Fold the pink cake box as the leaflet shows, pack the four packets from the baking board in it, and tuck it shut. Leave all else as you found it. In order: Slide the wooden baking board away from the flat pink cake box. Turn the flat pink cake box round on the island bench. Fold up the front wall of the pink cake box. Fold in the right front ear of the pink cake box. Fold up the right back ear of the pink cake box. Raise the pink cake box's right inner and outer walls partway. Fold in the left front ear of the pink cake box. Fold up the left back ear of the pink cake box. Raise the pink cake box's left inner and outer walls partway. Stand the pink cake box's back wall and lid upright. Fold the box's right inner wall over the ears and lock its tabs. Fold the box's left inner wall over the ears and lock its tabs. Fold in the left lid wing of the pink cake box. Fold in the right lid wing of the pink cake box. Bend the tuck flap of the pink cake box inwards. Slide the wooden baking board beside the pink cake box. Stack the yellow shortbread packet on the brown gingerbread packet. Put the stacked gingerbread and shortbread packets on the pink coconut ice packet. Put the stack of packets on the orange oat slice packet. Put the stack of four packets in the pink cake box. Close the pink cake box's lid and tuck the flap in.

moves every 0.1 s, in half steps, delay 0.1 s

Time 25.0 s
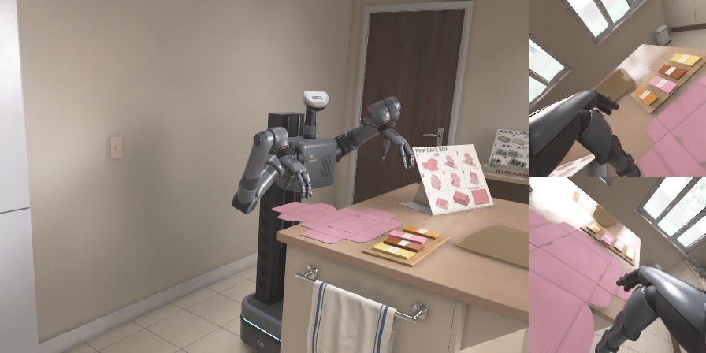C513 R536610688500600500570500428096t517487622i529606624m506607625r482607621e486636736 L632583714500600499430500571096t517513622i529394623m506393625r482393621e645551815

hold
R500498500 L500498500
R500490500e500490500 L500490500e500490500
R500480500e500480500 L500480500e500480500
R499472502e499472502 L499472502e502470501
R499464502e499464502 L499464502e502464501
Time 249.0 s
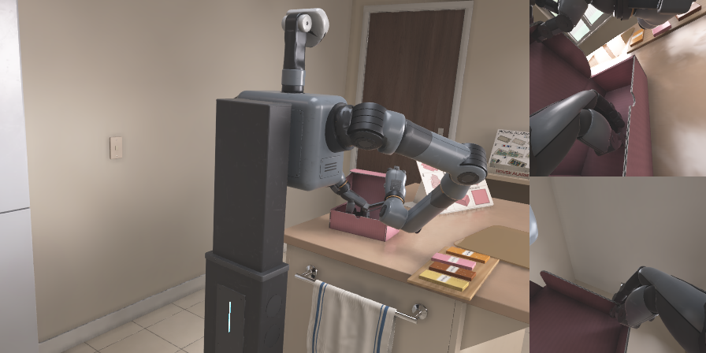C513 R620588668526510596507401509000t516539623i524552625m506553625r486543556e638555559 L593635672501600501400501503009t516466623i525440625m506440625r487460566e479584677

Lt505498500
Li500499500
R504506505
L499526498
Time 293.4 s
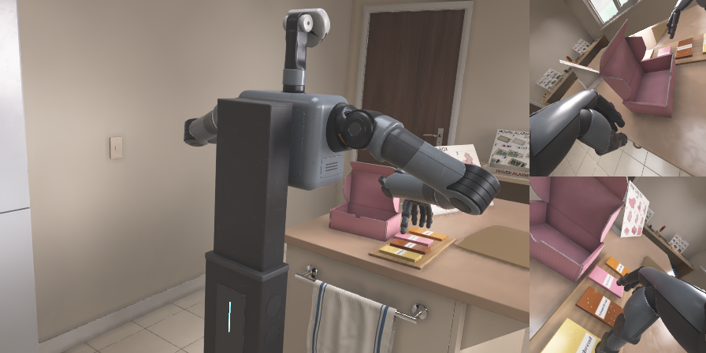C513 R626618616500600500564500577096t517487622i529606623m506607624r482607621e619560506 L555601697500600500403500477010t517466624i525439625m506440625r487460566e442558679

R482518479t500517501i499489501m500488500r501489500
R478522474t500514501i499489501m500487500r501489499
R478522474t500504500i499489500m500489500r501490499
R479524476t500502500i500495500m500495500r500496500
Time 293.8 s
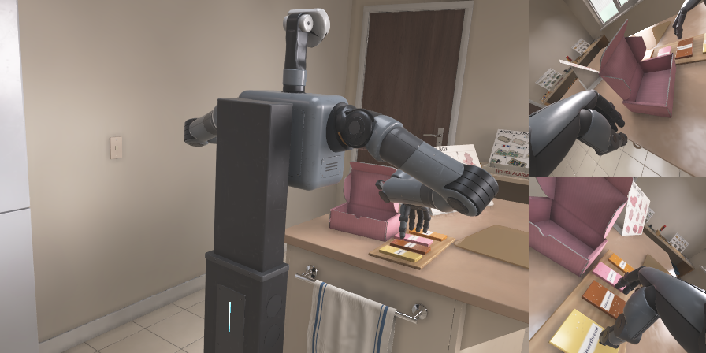C513 R622622611500600500564500577074t517503624i528594625m506594624r483595621e615559502 L555601697500600500403500477010t517466624i525439625m506440625r487460566e442558679

R480524477i500496500m500496500r500495500
R482524479t500506500i500499500m500499500
R483524480t499500500m500499500r500498500
R486524483
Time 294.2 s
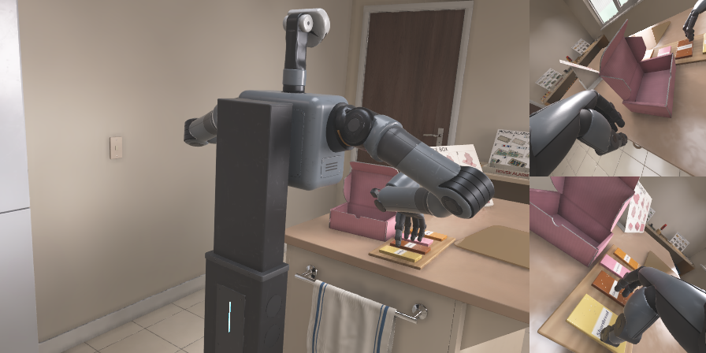C513 R618626607500600500564500577068t517505624i527589625m506590624r484590621e612560499 L555601697500600500403500477010t517466624i525439625m506440625r487460566e442558679

R488524486t500498500
R495516491
hold
R500500500
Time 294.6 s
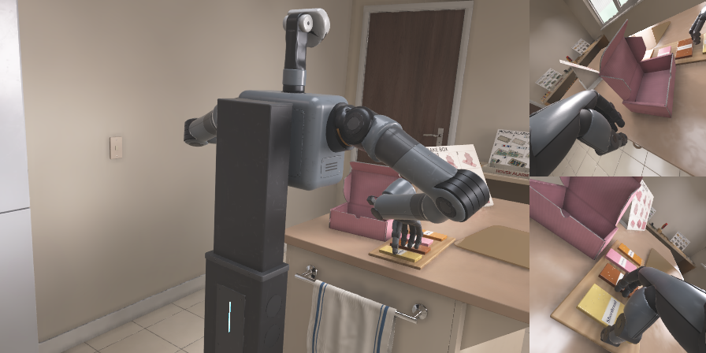C513 R616631604500600500564500577068t517505624i527589625m506590624r484590621e609561497 L555601697500600500403500477010t517466624i525439625m506440625r487460566e442558679

hold
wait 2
R500502500
R500506500
R500508500
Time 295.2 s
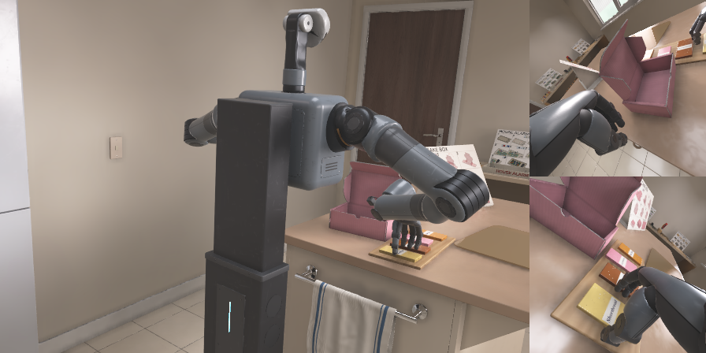C513 R616632604500600500564500577068t517505624i527589625m506590624r484590621e609561497 L555601697500600500403500477010t517466624i525439625m506440625r487460566e442558679

R500510500
R500510500
R500510500
R500510500
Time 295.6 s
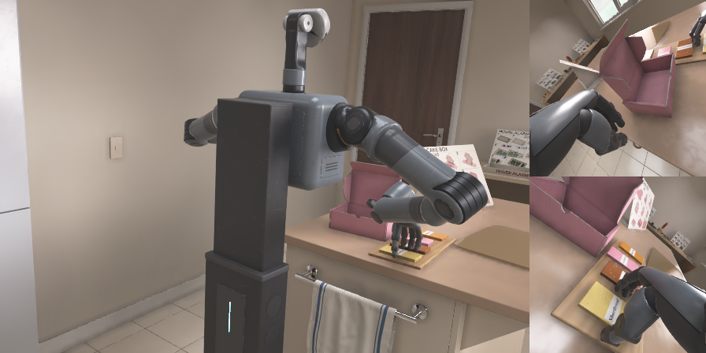C513 R616634604500600500564500577068t517505624i527589625m506590624r484590621e608562497 L555601697500600500403500477010t517466624i525439625m506440625r487460566e442558679

R500510500
R500510500
R500500500
Rm500500501
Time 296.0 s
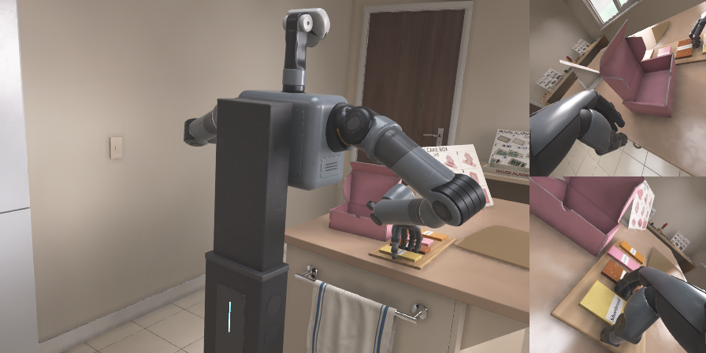C513 R616635604500600500564500577068t517505624i527589625m506589624r484590621e608564498 L555601697500600500403500477010t517466624i525439625m506440625r487460566e442558679

hold
hold
hold
hold
Rt500502500i500498500m500498500r500498500
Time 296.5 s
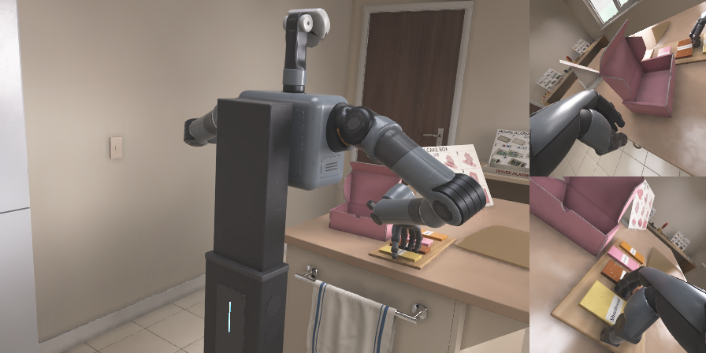C513 R616634604500600500564500577068t517505624i527589625m506589625r484590621e608563498 L555601697500600500403500477010t517466624i525439625m506440625r487460566e442558679

R499502498t500508500i499492500m500492500r501492500
Rt500512500i499488500m500488500r501488500
Rt500511500i499488500m500488500r501488500
Rt500501500i500501500m500501500r500496500
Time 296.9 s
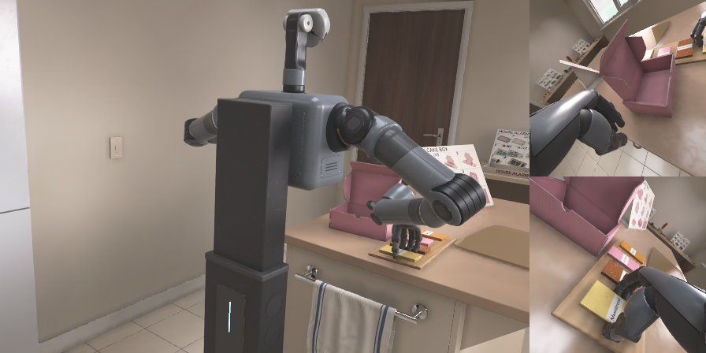C513 R616634604500600500564500577052t517511624i527580625m506581625r484580621e608563497 L555601697500600500403500477010t517466624i525439625m506440625r487460566e442558679

Rt500506500i500500499m500503500
Rt501512499i500497500m500502500
Rt501513499i500495500m500499500r500498500
Rt500514498i499492499m500495499
Ri499491499
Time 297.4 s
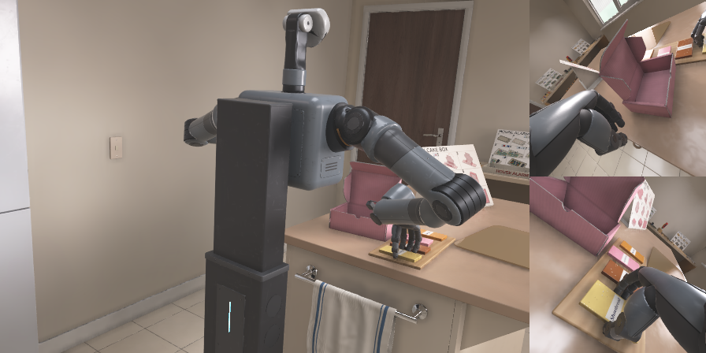C513 R616635604500600500564500577052t517513624i527581625m506582625r484581621e608563497 L555601697500600500403500477010t517466624i525439625m506440625r487460566e442558679

hold
R502500499
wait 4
R500498500
R499490498
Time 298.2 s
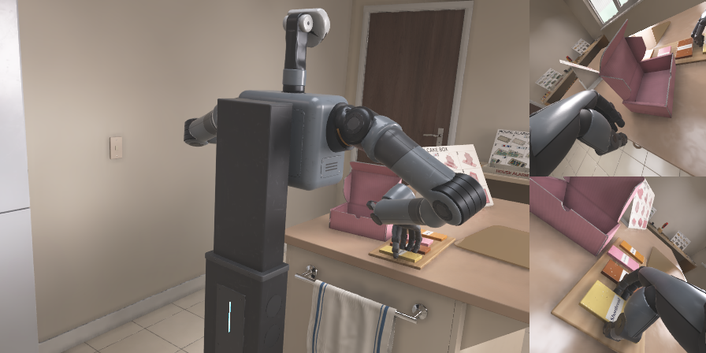C513 R616635604500600500564500577051t517513623i527580625m506581624r484580621e608563497 L555601697500600500403500477010t517466624i525439625m506440625r487460566e442558679

R497478500
R498470501
R503468503
R513472518
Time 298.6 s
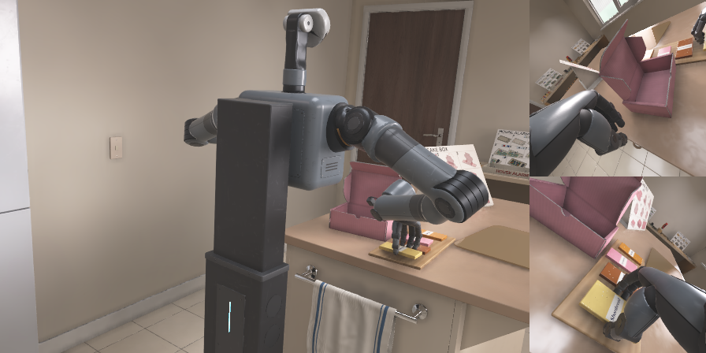C513 R616630604500600500564500577051t517513623i527580625m506581624r484580621e609560497 L555601697500600500403500477010t517466624i525439625m506440625r487460566e442558679

R529482536
R539492551500498500500
R544500557
R542506554500498500500
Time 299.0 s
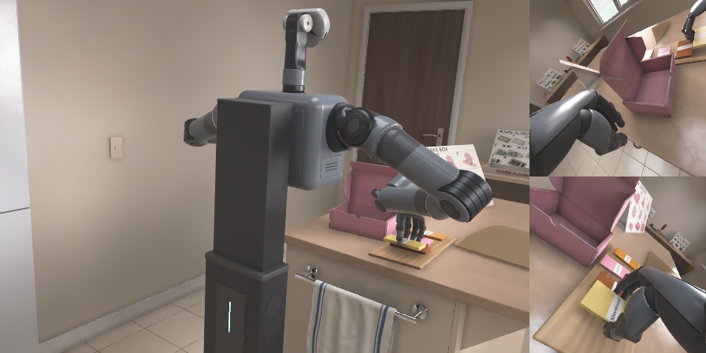C513 R622627612500600500563500577051t517513623i527580625m506581624r484580621e615565505 L555601697500600500403500477010t517466624i525439625m506440625r487460566e442558679

R534512545
R519520528e511518528
R509524513t501511499i500494500m500497500
R504516505t500504500i500498500m500499500r500499500
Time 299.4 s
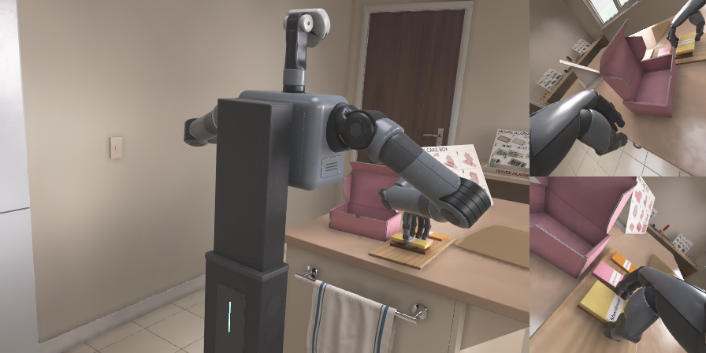C513 R628630620500600499563501578051t517513623i527580625m506581624r484580621e617569512 L555601697500600500403500477010t517466624i525439625m506440625r487460566e442558679

R500506500t500499500i500501500m500501500r500501500
Rt500499500i500501500m500501500
Rt500499500i500502500m500502500r500502500
Rt500498500i500502500m500503500r500503500
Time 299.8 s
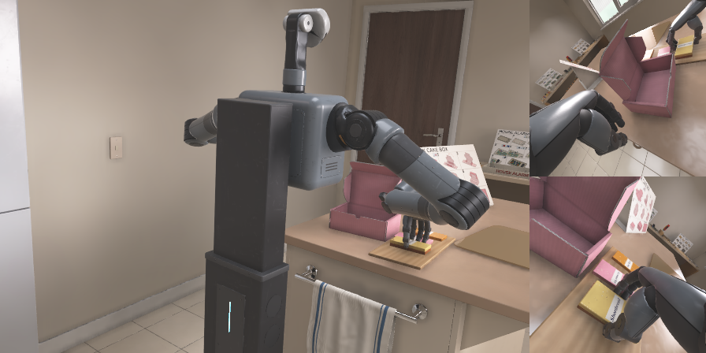C513 R629632621500600500563500578055t517511624i527582625m506582624r484582621e617570512 L555601697500600500403500477010t517466624i525439625m506440625r487460566e442558679

Rt500495500i500505500m500505500r499506500
Rt500495500
Ri500504500m500503500
hold
Rr500501500
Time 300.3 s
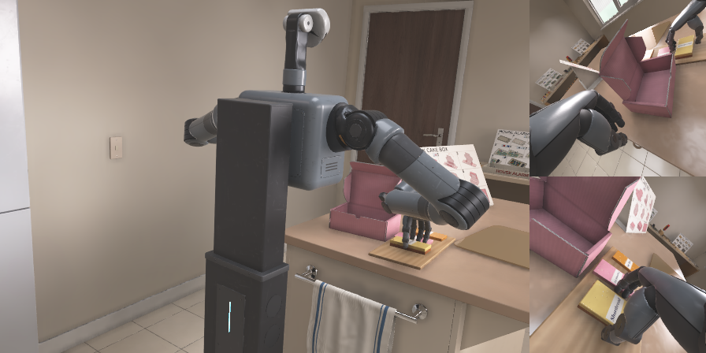C513 R629632621500600500563500578066t516505624i527588625m506588624r484588621e617570512 L555601697500600500403500477010t517466624i525439625m506440625r487460566e442558679

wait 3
R499500498
R499506498
R500512500
R500516500
R500514500
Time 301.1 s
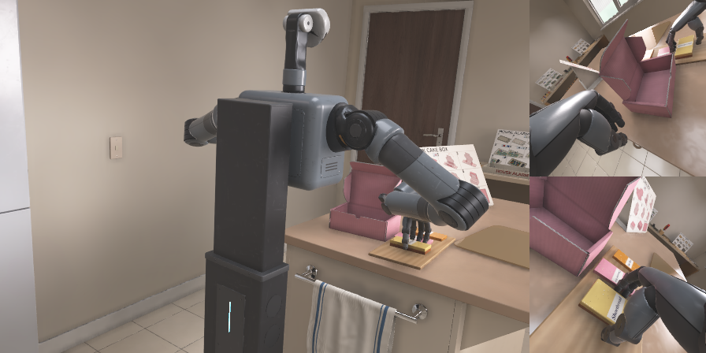C513 R629634620500600500563500578066t516505624i527588625m506588624r484588621e616571512 L555601697500600500403500477010t517466624i525439625m506440625r487460566e442558679

R500510500
hold
hold
Rm500501501
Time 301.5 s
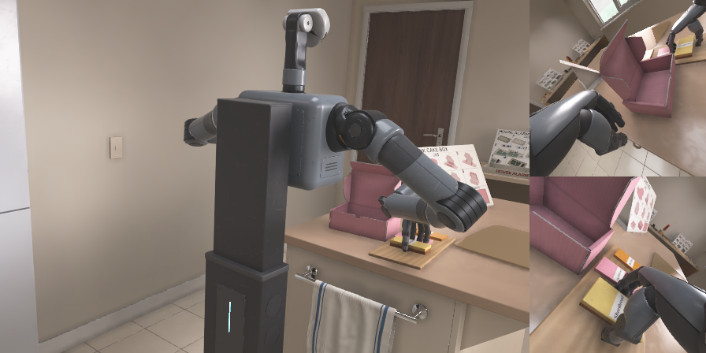C513 R629635621500600500563500578066t516505624i527588625m506587624r484588621e616571512 L555601697500600500403500477010t517466624i525439625m506440625r487460566e442558679

Rt500503500i500498500m500498501r500498500
Rt500508500i499492500m500492501r501493500
Rt500512500i499488500m500488500r501489500
R499504498t500501500i500499500m500499500r501494500
Rt501505500i500499500m500501500r500497500
Rt501511499i500498499m500501499
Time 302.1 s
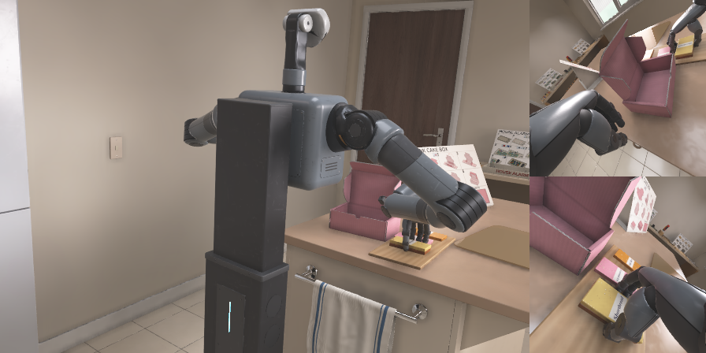C513 R629634621500600500563500578054t516510624i527581625m506581625r484580621e616571512 L555601697500600500403500477010t517466624i525439625m506440625r487460566e442558679

Rt501513499i500495500m500498500r500498499
hold
Rt501514499i499492500m500495500
hold
R502502499m500495500
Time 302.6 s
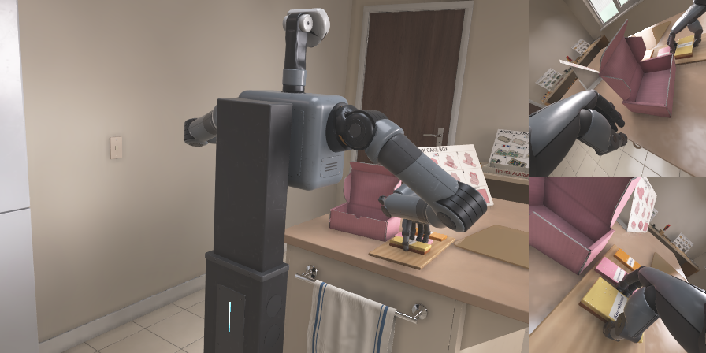C513 R629634621500600500563500578051t517513624i527580625m506581624r484581621e616571512 L555601697500600500403500477010t517466624i525439625m506440625r487460566e442558679

hold
R500500500
R500492500
R500480500
R500470500
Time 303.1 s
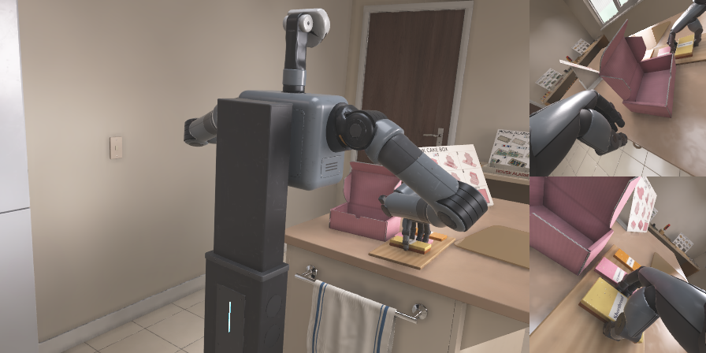C513 R629634620500600500563500578051t517513624i527580625m506581625r484581621e616571512 L555601697500600500403500477010t517466624i525439625m506440625r487460566e442558679

R501466502500498500500
R509470519
R517480541500496500500
R527490559500494500500
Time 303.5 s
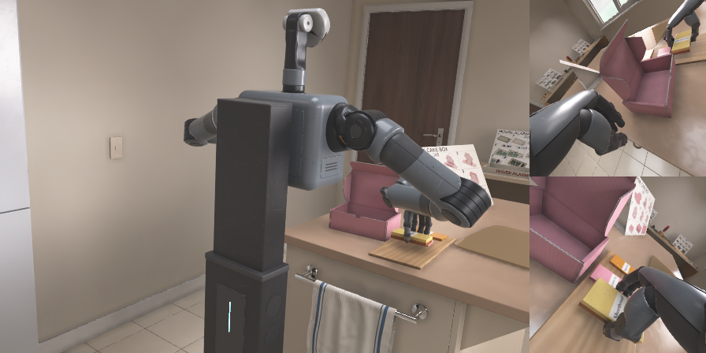C513 R630627623500600500562500578051t517513624i527580625m506581625r484581621e618569513 L555601697500600500403500477010t517466624i525439625m506440625r487460566e442558679

R531498566500492500500
R527506561
R521514551502496499500
R513520531502496499500
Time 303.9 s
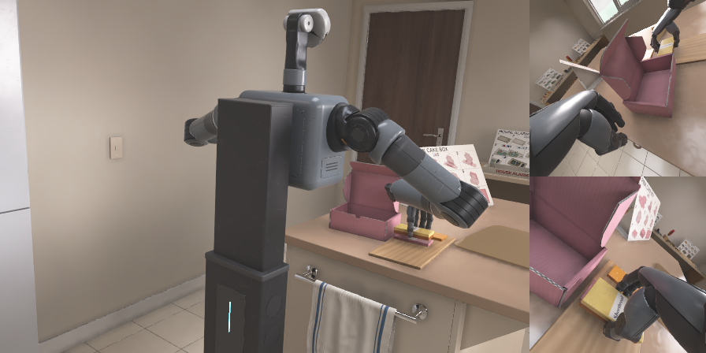C513 R637629638500600500558501581051t517513624i527580625m506581625r484581621e623574527 L555601697500600500403500477010t517466624i525439625m506440625r487460566e442558679

R506524513t500511499i500494499m500497499r500498500
R501516502t500504500i500498500m500499500r500499500
R500504500t500499500i500501500m500501500r500501500
Rt500499500
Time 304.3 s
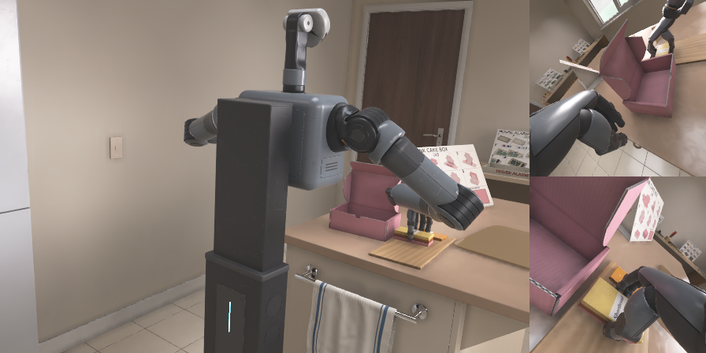C513 R637632640500600500557500582052t517512624i527581625m506581625r484581621e623576529 L555601697500600500403500477010t517466624i525439625m506440625r487460566e442558679

Rt500498500i500502500m500502500r500502500
Rt500498500i500503500m500503500r500503500
Rt500495500i500505500m500505500r500505500
Rt500494500i501506500m500506500r499506500
hold
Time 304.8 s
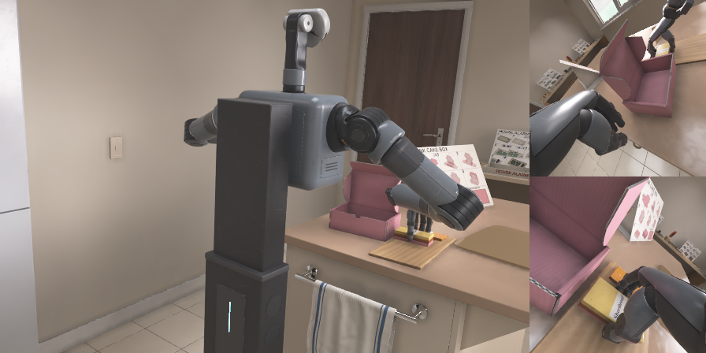C513 R637632640500600500557500582061t517508624i527585625m506586625r484585621e622576529 L555601697500600500403500477010t517466624i525439625m506440625r487460566e442558679

Rt500498500
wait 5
R500506500
R500512500
R500516500e501500502
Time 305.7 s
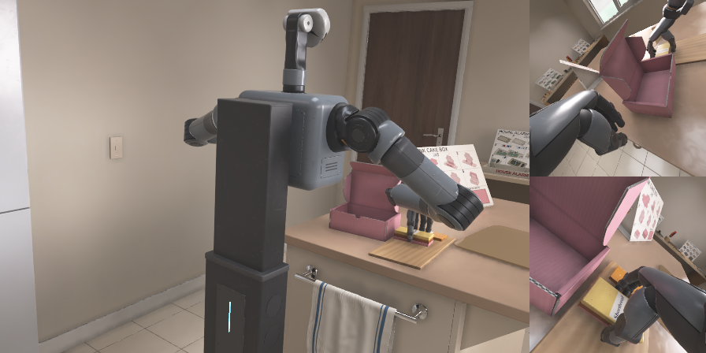C513 R637632640500600500557500582068t516504624i527589625m506589625r484589621e622576529 L555601697500600500403500477010t517466624i525439625m506440625r487460566e442558679

R500516500
R502510499
hold
hold
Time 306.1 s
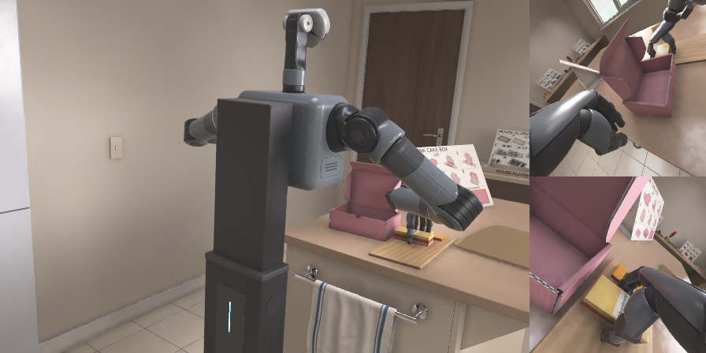C513 R637635640500600500557500582067t516505624i527589625m506588624r484589621e622577529 L555601697500600500403500477010t517466624i525439625m506440625r487460566e442558679

Rt500502500i500499500m500498500r500497500
Rt500507500i499494500m500492500r501492500
Rt500511500i499490500m500488500r501488500
Rt500512500i499489500m500488500r501490500
Rt501511500i500496500m500495500r500500501
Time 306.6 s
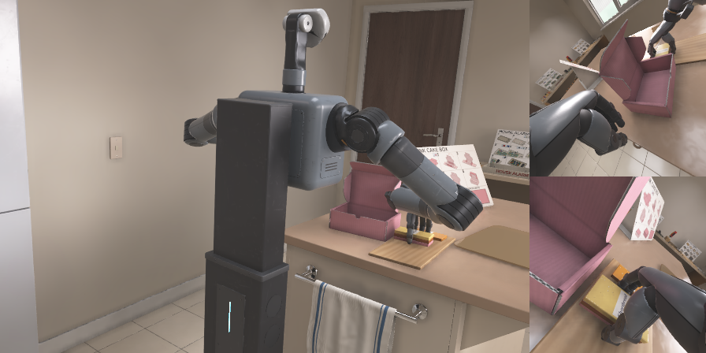C513 R637635640500600500557500582056t516509624i527581625m506581624r484580621e622576529 L555601697500600500403500477010t517466624i525439625m506440625r487460566e442558679

R502506499t501499500m500501500r500500501
Rt501504500i500498500m500499500r500499500
Rt501509499i500494499m500497499
Rt501514499i499493499r500497499
hold
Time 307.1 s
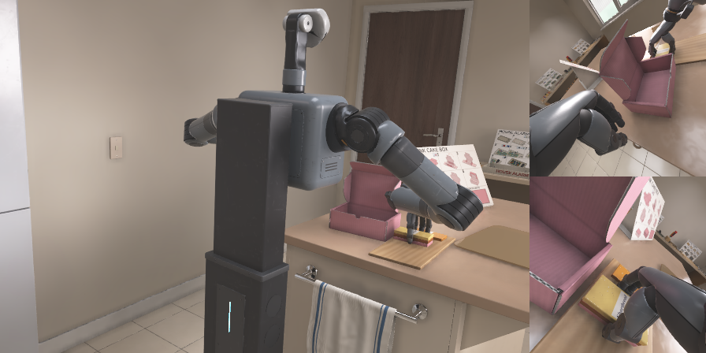C513 R637635640500600500557500582053t516509624i526579625m506578624r485578621e622576529 L555601697500600500403500477010t517466624i525439625m506440625r487460566e442558679

R500504500t501515499i499492499m500495500
hold
hold
R502502499
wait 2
R500500500
R500490500
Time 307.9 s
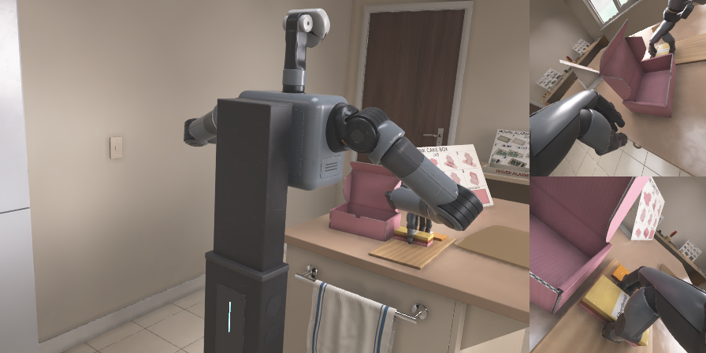C513 R637635640500600500557500582051t516510624i526578625m506577624r485577621e622576529 L555601697500600500403500477010t517466624i525439625m506440625r487460566e442558679

R500478500
R501466502
R503462503
R519470515500502500500
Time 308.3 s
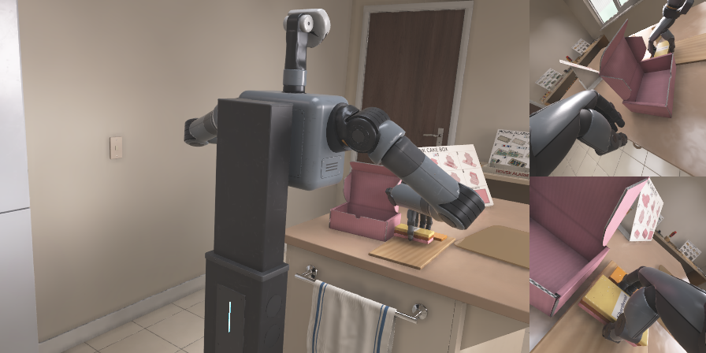C513 R637631640500600500557500582051t516510624i526578625m506578625r485577621e623575529 L555601697500600500403500477010t517466624i525439625m506440625r487460566e442558679

R539482533500506500500
R553492546500508500500
R557500551500508500500
R553506546500506500500
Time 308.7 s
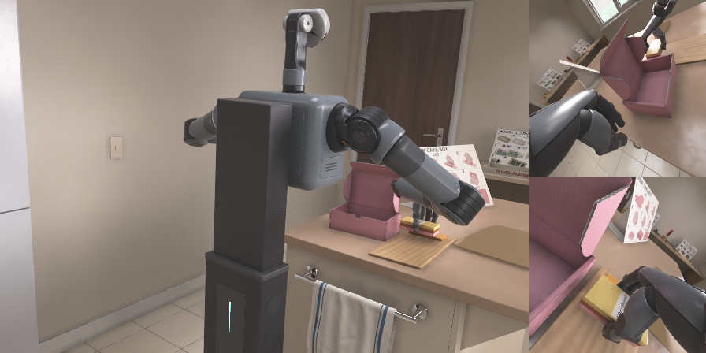C513 R645627646500600500560500580051t516510624i526578625m506578625r485577621e626575536 L555601697500600500403500477010t517466624i525439625m506440625r487460566e442558679

R544512539500506500500
R528518523
R512524511502502499500t500512499i500494499m500496499
R505518503t500505500i500498500m500499500r500499500
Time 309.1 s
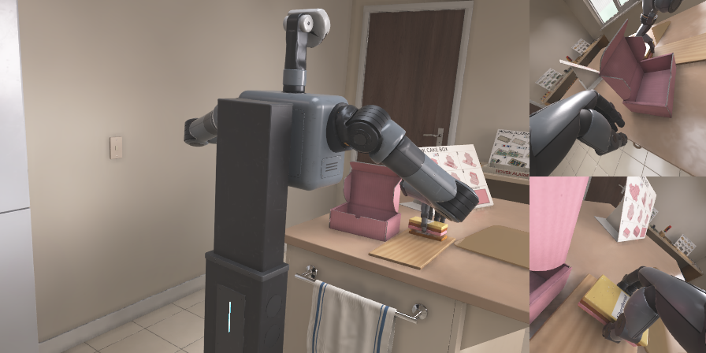C513 R655630654499600499563501577051t516510624i526578625m506578625r485577621e626577546 L555601697500600500403500477010t517466624i525439625m506440625r487460566e442558679

Rt500499500i500501500m500501500r500501500
Rt500499500
Rt500498500i500502500m500502500r500502500
Rt500498500i500502500m500503500r500503500
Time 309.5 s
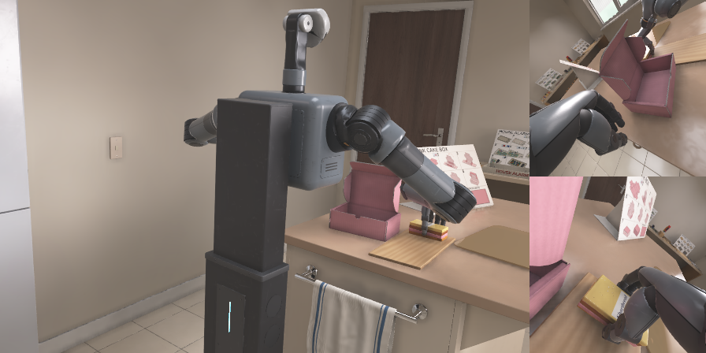C513 R655632655500600500564500577055t516508624i527580625m506579625r485578621e626577546 L555601697500600500403500477010t517466624i525439625m506440625r487460566e442558679

Rt500495500i501506500m500506500r499507500
Rt500495500i501509500m500509500r499510500
Rt501498500
hold
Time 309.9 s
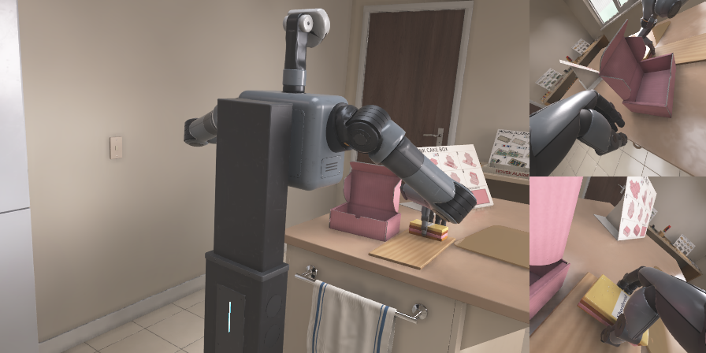C513 R655632655500600500564500577067t516503624i527587625m506586625r484587621e626577546 L555601697500600500403500477010t517466624i525439625m506440625r487460566e442558679

Ri500501500
Rt500501500
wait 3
R500506500
R500512500
R499516498
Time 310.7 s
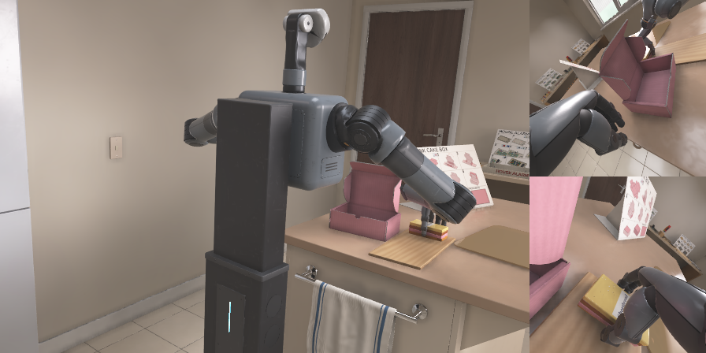C513 R655633655500600500564500577068t517504624i527589625m506589625r484589621e626577546 L555601697500600500403500477010t517466624i525439625m506440625r487460566e442558679

R500516500
R500510500e501498502
hold
hold
